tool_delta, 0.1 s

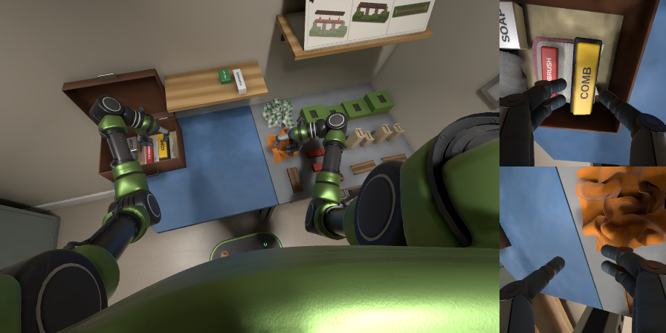R 142 777 443, -50 87 1, 87 50 -2, 46, tips 0 -32 145, 12 31 147, -12 31 147. L -388 743 455, -3 100 6, 97 1 24, 41, tips 0 30 146, 12 -29 147, -12 -29 146. Base. Camera 879, 0 91 41, 100 0 0

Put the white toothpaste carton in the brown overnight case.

R500500500500500500501t500501500i500499500m500500500 L501501490500502500499t500499500i500501500m500500500 B500500500
